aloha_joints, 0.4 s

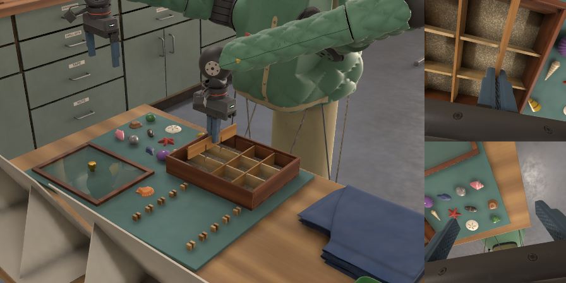R joints 109 36 -90 102 -73 98 -112, 735 -84 248, 0 0 -100, 0 -100 0, 110. L joints -43 129 42 122 107 -67 -117, 652 284 97, 4 0 -100, 12 -99 0, 3. Torso joints 468. Base. Camera 1596 1264 822, -61 -63 -48, -72 69 0
[-0.756, 2.247, 0.726, 2.133, 1.863, -1.178, -2.036, 0.03, 1.899, 0.625, -1.566, 1.789, -1.273, 1.702, -1.957, 1.00, 0.468, 0.000, 0.000, 0.000]

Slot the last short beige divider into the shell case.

[-0.764, 2.247, 0.719, 2.142, 1.848, -1.164, -2.026, 0.00, 1.899, 0.626, -1.566, 1.789, -1.273, 1.702, -1.957, 1.00, 0.468, 0.000, 0.000, 0.000]
